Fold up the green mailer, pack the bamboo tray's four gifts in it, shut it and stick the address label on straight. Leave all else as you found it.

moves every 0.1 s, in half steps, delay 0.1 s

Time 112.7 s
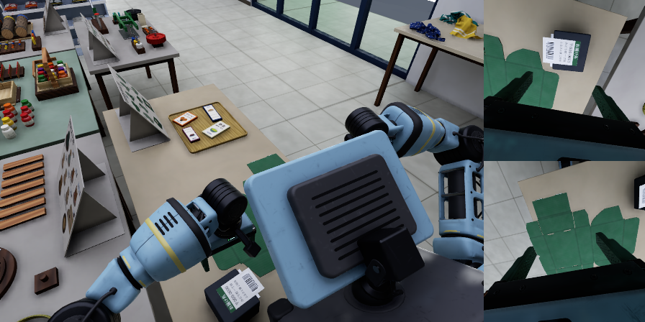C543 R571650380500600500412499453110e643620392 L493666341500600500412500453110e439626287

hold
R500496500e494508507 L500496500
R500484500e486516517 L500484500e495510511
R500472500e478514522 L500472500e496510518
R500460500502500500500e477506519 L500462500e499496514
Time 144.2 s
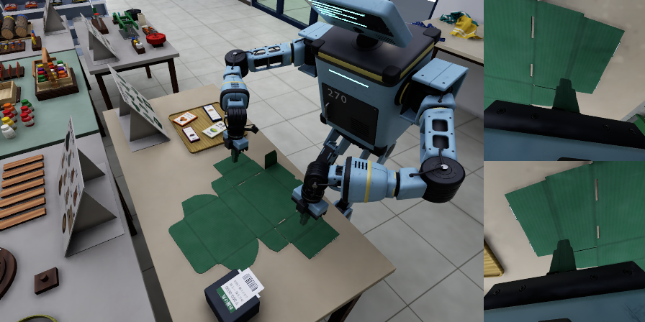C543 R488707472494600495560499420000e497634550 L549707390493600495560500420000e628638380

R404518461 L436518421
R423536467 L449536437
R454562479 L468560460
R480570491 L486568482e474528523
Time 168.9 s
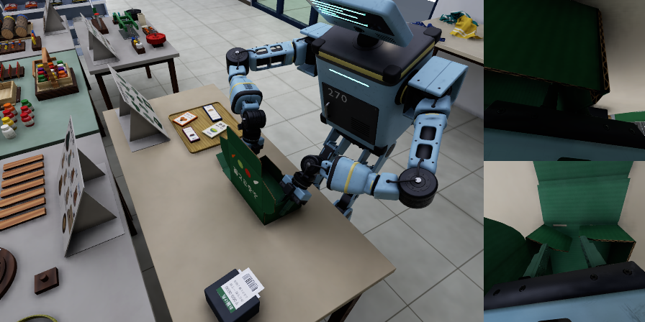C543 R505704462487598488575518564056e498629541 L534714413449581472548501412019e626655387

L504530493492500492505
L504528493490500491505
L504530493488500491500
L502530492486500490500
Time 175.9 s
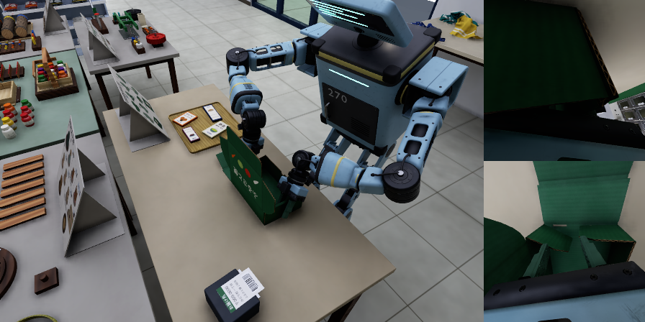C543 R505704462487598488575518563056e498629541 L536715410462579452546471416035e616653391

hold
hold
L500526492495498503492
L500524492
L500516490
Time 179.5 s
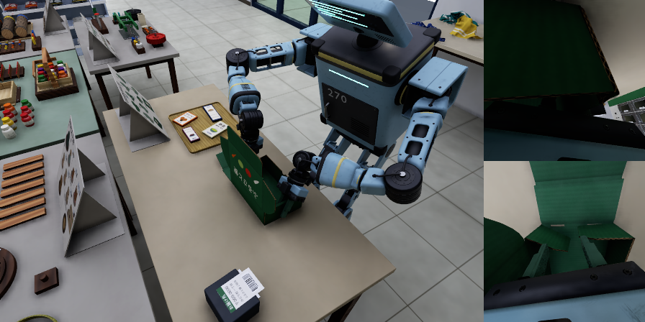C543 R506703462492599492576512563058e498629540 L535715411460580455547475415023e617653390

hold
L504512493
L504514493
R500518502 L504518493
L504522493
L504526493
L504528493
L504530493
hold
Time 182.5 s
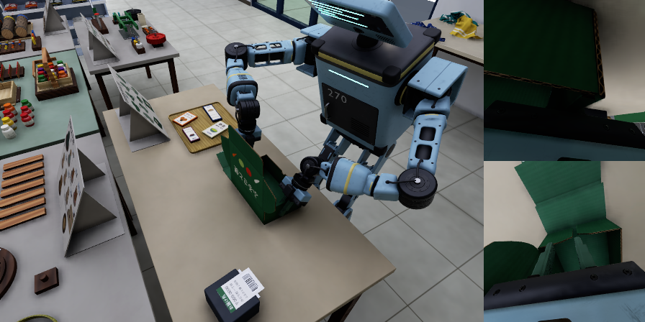C543 R502695472493600496596508527023e496624549 L534715412450582472548500413009e626654386

R471502571499584494488e497502563
R469506571499584494500e501504564
R468514573499584494496e505506567
R468524575499584494500
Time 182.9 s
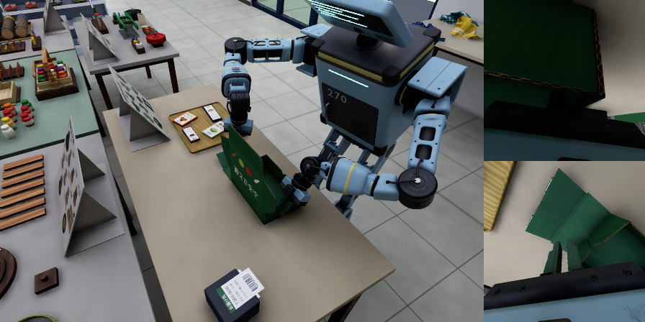C543 R495696487496600498593504464004e496625564 L534715412450582472548500412009e626654386

R469534577501584494495
R467538579501584494500
R469538571499576494500
R480526542499548496500
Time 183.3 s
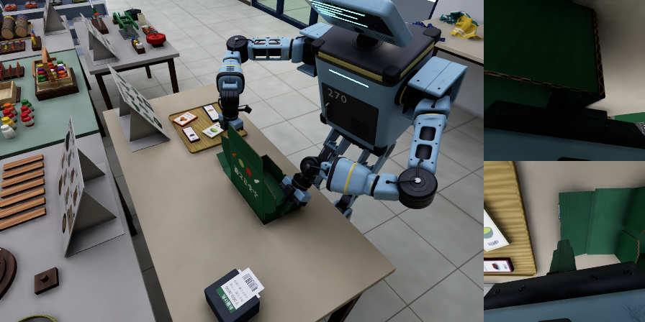C543 R488703504500600500555500417000e499628578 L534715412450582472548500412009e626654386

R492510515
hold
hold
R500502500
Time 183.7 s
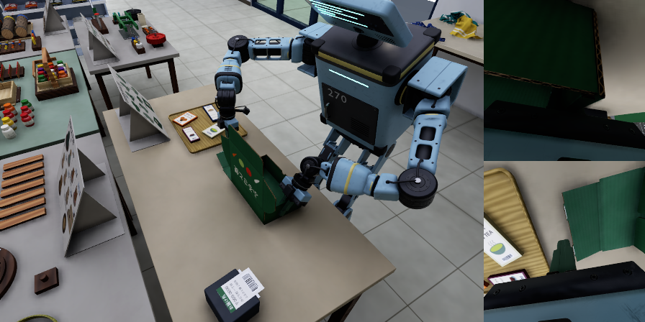C543 R487704506501600499549499413000e500629580 L534715412450582472548500412009e626654386

hold
R501522502e499500496
R503558507
R505576503500502500500
R507576497
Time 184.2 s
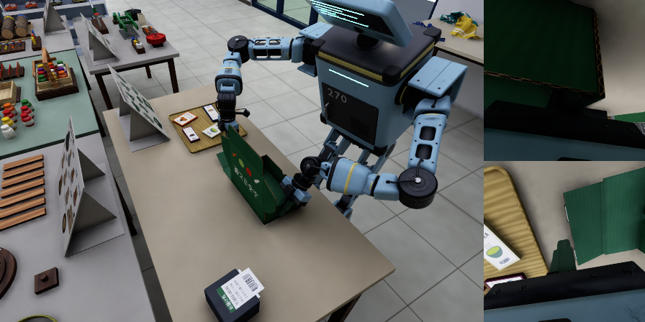C543 R487713507501600500549499413000e500632578 L534715412450582472548500412009e626654386

R510540486
R514492477
R516456469500500500510
R517444465500500500507
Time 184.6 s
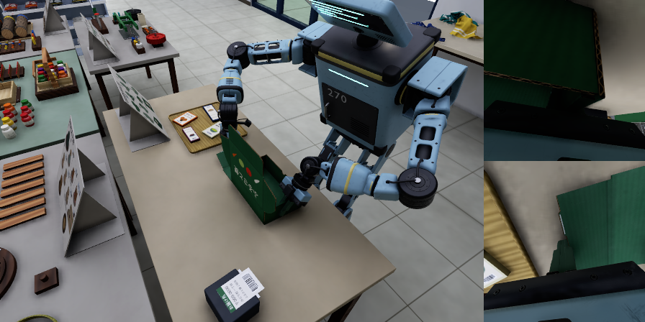C543 R489717503501600500548500412000e499633575 L534715412450582472548500412009e626654386

R521446462495500497523e493478486
R523452456487500493500e495480495
R523458456478500491539
R519466463471500491500
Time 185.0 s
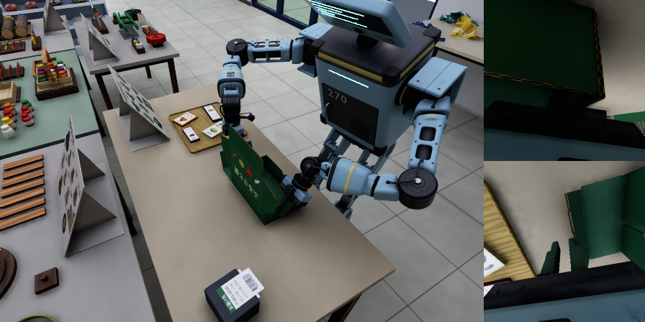C543 R494705495504600493548492413032e498630574 L535715412450582472549500413009e626655386

R515476464464504498532
R516484457458508504500
R518494449458510513521
R520500441460512519500
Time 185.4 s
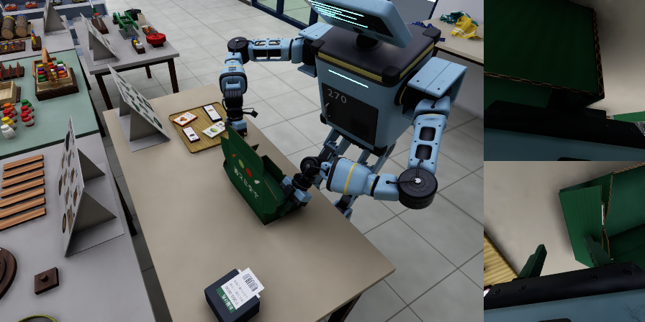C543 R497701486503594466545469416077e500632581 L535715412450582471549499413009e626655386

R525502438468512521500
R527504439476514523500
R524504442482512523488e496530458
R521506447489510522500e495528450
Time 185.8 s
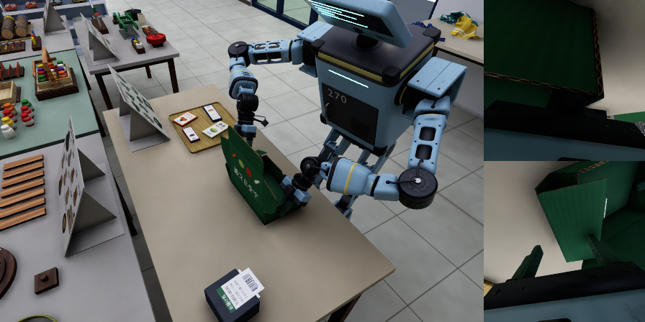C543 R503701473483583447543458420083e500638576 L535715412450582472549500413009e626655386

R517510455495508519481
R516514461500508518500
R511520472511506521487
R505534487525504524500
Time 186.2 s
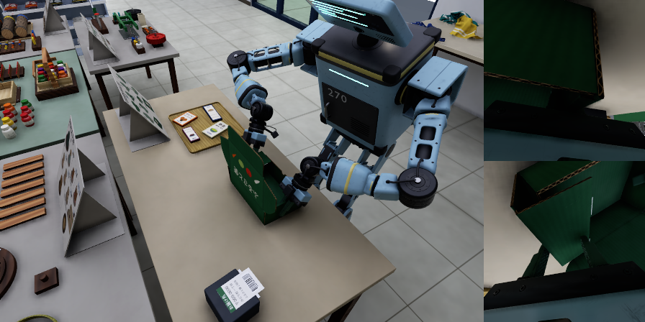C543 R507703464468578447545463419052e499644563 L535715412450582471549500413009e626654386

R498544501537502527477e500508424
R490544514543500527500e501500424
R493534513537498519500
hold
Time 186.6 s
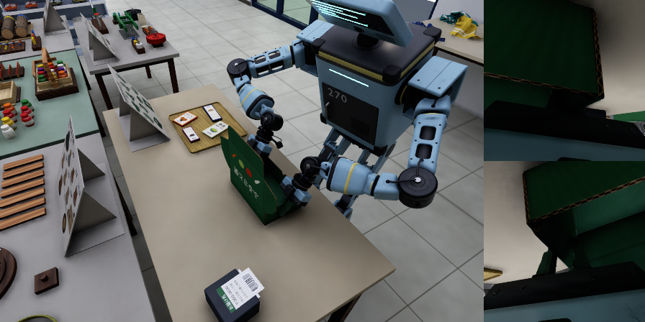C543 R506710464452581468548494413025e500645548 L535715412450582471549499413009e626654386

hold
R496508507504500499500
hold
L498504500500500500500
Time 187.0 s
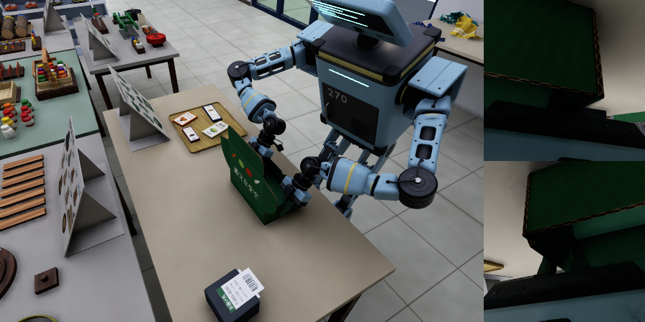C543 R506711465450582471549499413025e500645547 L535715412450582472549500413009e626654386

hold
R495510505502502499496
R492512506502500499500
R492516508502500499496
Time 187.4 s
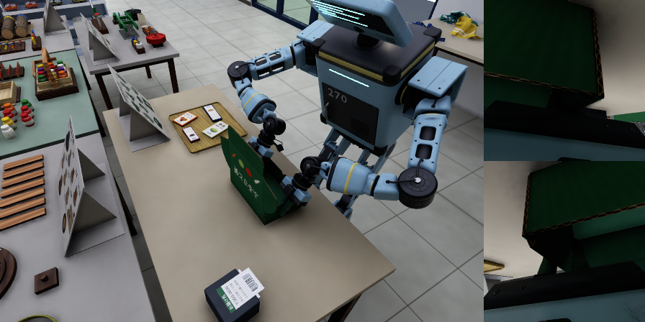C543 R506711465450582471549499413023e500645547 L535715412450582472549500413009e626654386

R490518508502500500505
R490518508502500500505
R490516506502500499505
R492518506504500499505
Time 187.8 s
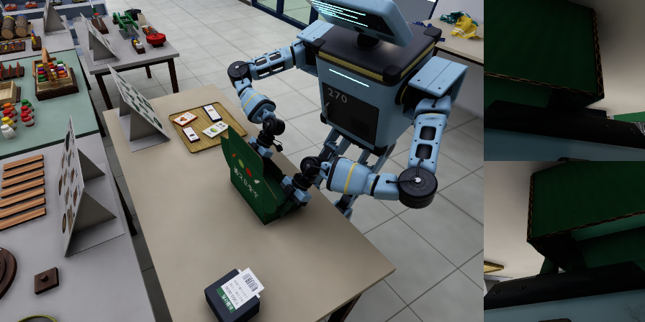C543 R506712465450582470549498413018e500646548 L535715412450582472549500413009e626654386

R493526504504500499505
R493534504502502499505
R495536503502500499505
R497534503502498499505
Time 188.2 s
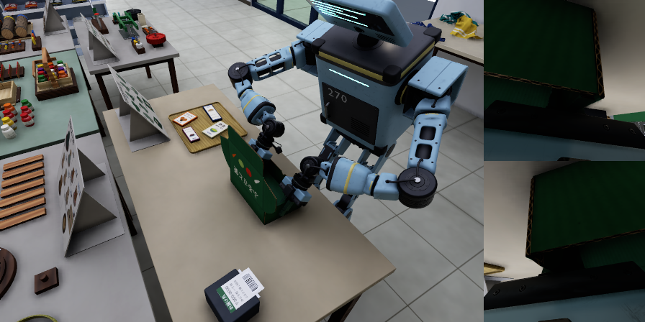C543 R505715466450582472548500413014e501647548 L535715412450582472549500413009e626654387

R497532503506498501500
R495532505511500505505
R493530504512500509500
R495530505512500509500
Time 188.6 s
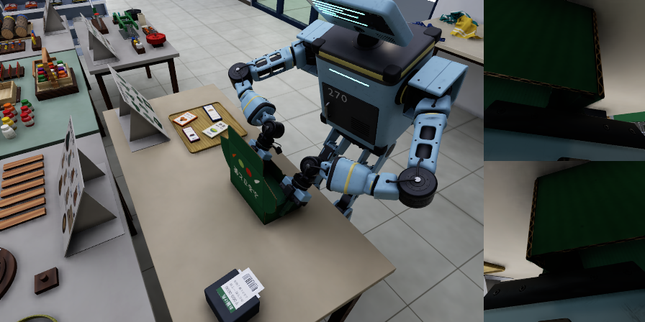C543 R505716466449583476549505413013e501647546 L535715412450582472549500413009e626654387

R495530503512500511500
R495530503512500511500e506508473
R496530501
R495526503508502508505
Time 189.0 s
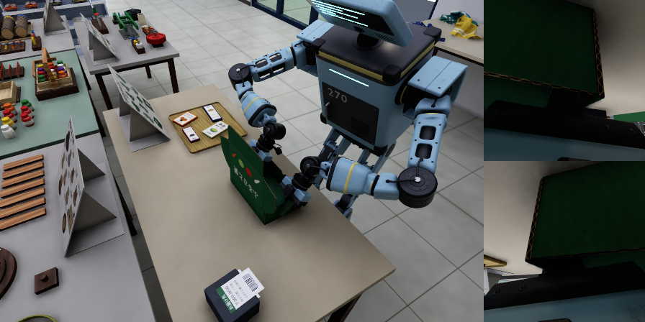C543 R505716467447582480550511414014e501647544 L535715412450582472549500413009e626655387

R492518506516502512500
R492514508519502515510
R489512510519504515504
R492510506514504511500
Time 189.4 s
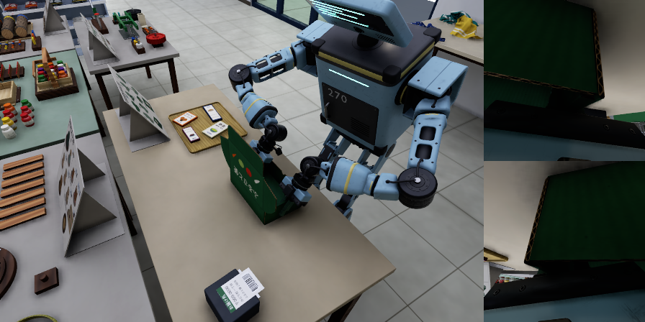C543 R504716467443581486550520416021e501646540 L535715412450582472549500413009e626655386

hold
R492512506504502507500
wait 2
R492516506
R492522506
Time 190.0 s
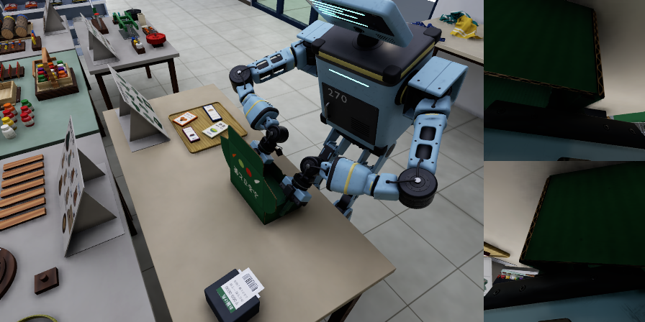C543 R504716467442581488549523416022e502646539 L535715412450582472549500413009e626655386

R492526506
R492530506
hold
R492530506505504505504
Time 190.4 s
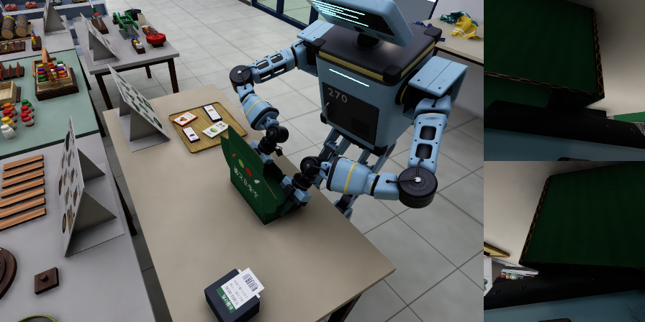C543 R504716467442580488549523416022e502647539 L535715412450582472549500413009e626654387

R492532508507504506500
R492530508508502508500
hold
R492528506
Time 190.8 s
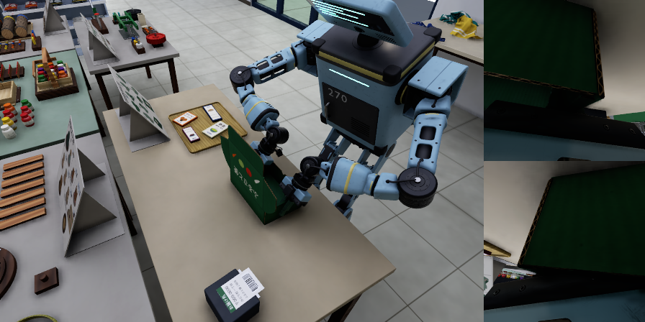C543 R504717468442581491549526417027e502647538 L535715412450582472549500413009e626655387

R492530506
hold
R492532506
R490530506
R490520506
R490510506
R490508506
Re501500494
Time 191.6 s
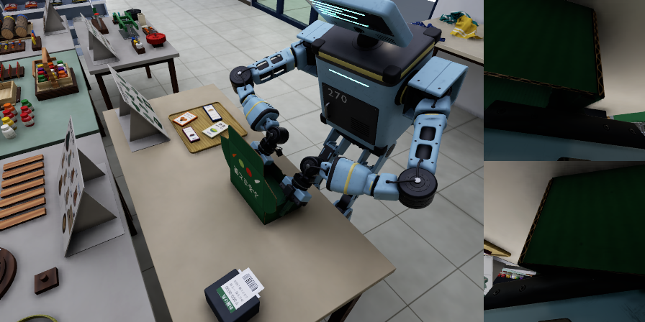C543 R504716468442581491549527417028e502647538 L535715412450582472549500413009e626655386

hold
R493510504
R493508504497502503503 L500502500500500500510
R497492495475502492500 L500502500500500500506
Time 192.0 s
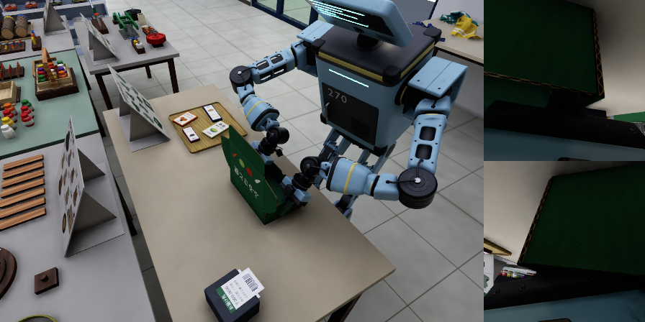C543 R504716468441580491548526416030e502646538 L535715412450582472549500413017e626655386

R505474489458502480500 L498502501500500500513
R513448497466502480500e486478560 L498500501
R523432507487500485500e485464536 L500494502
R525426516501500488500e486458523 L513470507502500499500
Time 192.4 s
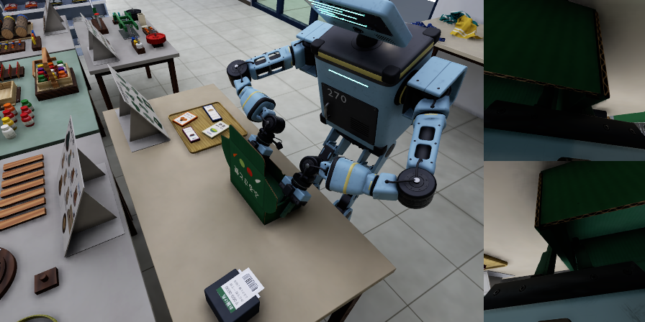C543 R506708467451583474549501413030e500644548 L534715413450582472549500413030e626655386

R518432529508498485500 L524444512504500493500
R488448553512494482500 L527432515504500491500
R460470575517490479500 L528432513504500491500e504460484
R445482584518490477500 L532436493507500487500
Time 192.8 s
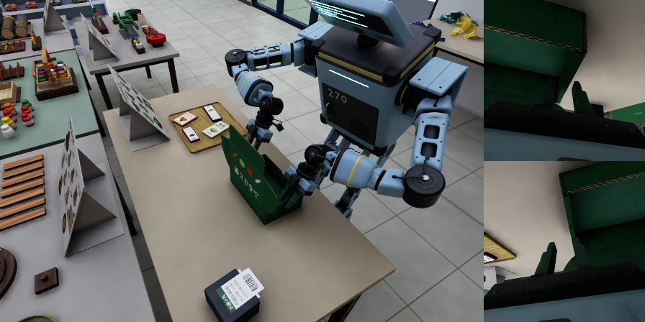C543 R505694478465591479553501415030e497633561 L540701415454585474549500413030e627647383

R441484583518490477503 L536440469510500482500
R443490583518490477500 L539450448511500478500
R445492584515490479508e515476574 L540456434511500478500
R448504588512490482500e520482573 L539458429514500477500
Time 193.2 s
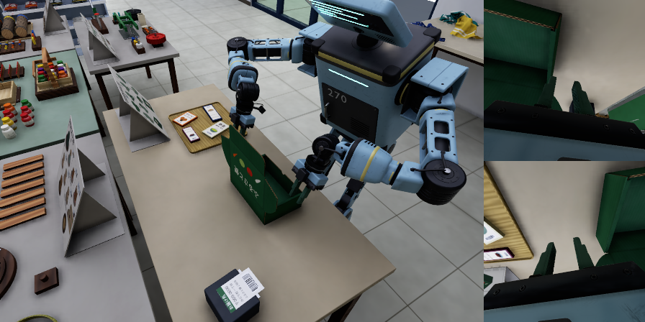C543 R493691496482598488560502420042e499628580 L549689405467593481549500413030e634638378

R452512591511490486513 L537460433513500478500
R456520592509490490500 L522474460507500487500
R460526591506492491513 L507494487
R460530591506492493500 L500502498500500498500
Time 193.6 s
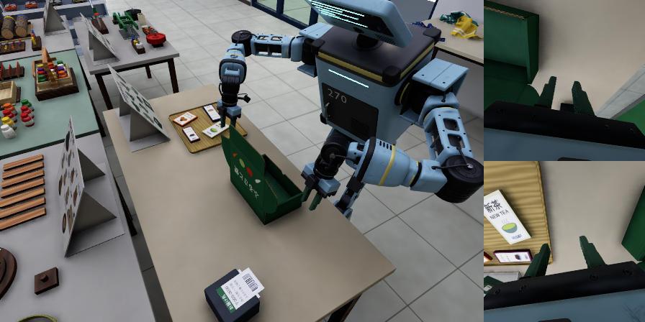C543 R483695516491599493565501424067e505627594 L554683396477596487549500413030e639634376

R460530591506492493513
R462528590506492493500
R460528591506492493514
R460528591506494491500
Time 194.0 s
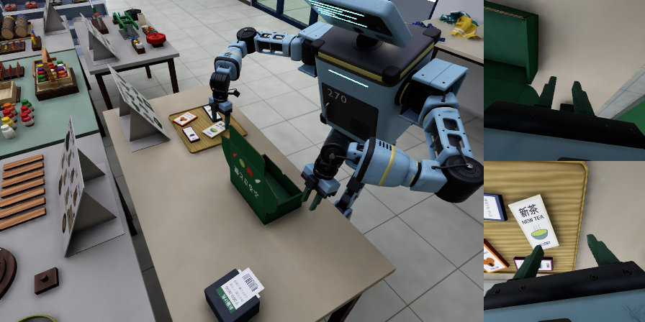C543 R474701537497600497570500429094e511627604 L554683396477597488549500413030e639634376

R464526584506494493500
R477518554505496497500
R492506517502498499500 L500500500
R500500500
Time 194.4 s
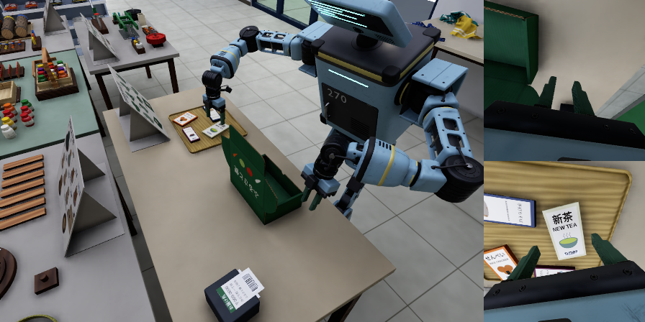C543 R468705548501600500572499431094e513627607 L554684396477597488549500413030e639634376

hold
hold
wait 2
R502500500
hold
